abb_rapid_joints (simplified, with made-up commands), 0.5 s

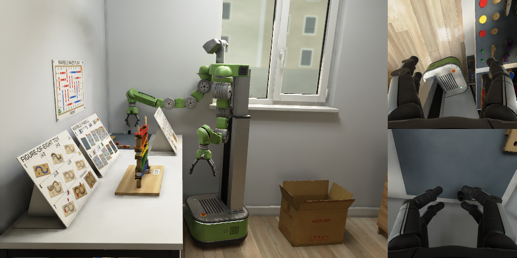R joints 16 38 35 35 54 -139 42, 636 -352 852, 0 1 -100, 100 -8 0, 36, tips 18 -26 147, 18 26 147, -18 25 147, -18 -25 147. L joints 51 -28 30 110 121 147 -134, 246 397 706, 0 0 -100, 91 -41 0, 126, tips 18 74 147, 18 -74 147, -18 -74 147, -18 74 147. Torso joints 604. Base. Camera 736 1978 1350, -25 -94 -22, -97 25 4
T_ROB_R: MoveAbsJ [15.9,38.1,35.2,34.8,53.7,-138.6,41.9], v10, fine, tool0;
T_ROB_R: g_MoveTo 35.6;
T_ROB_R: Set_thumb [18.1,-25.9,146.9];
T_ROB_R: Set_index [18.4,25.7,146.7];
T_ROB_R: Set_middle [-18.4,25.4,146.9];
T_ROB_R: Set_ring [-18.4,-25.5,146.8];
T_ROB_L: MoveAbsJ [50.6,-28.2,30.0,110.3,120.9,146.8,-133.7], v10, fine, tool0;
T_ROB_L: g_MoveTo 126.1;
T_ROB_L: Set_thumb [18.4,74.0,146.6];
T_ROB_L: Set_index [18.4,-74.1,146.5];
T_ROB_L: Set_middle [-18.4,-74.1,146.5];
T_ROB_L: Set_ring [-18.4,74.1,146.5];
Set_torso [604.3];
Set_base [0.0,0.0,0.0];

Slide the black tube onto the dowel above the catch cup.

T_ROB_R: MoveAbsJ [15.8,39.5,29.9,39.6,51.4,-138.5,20.7], v50, fine, tool0;
T_ROB_R: g_MoveTo 36.2;
T_ROB_R: Set_thumb [18.1,-25.9,147.3];
T_ROB_R: Set_index [18.4,26.4,147.0];
T_ROB_R: Set_middle [-18.4,25.7,147.0];
T_ROB_R: Set_ring [-18.4,-25.8,146.9];
T_ROB_L: MoveAbsJ [50.6,-28.7,30.9,109.7,121.5,146.0,-133.1], v10, fine, tool0;
Set_base [0.0,-0.1,0.0];
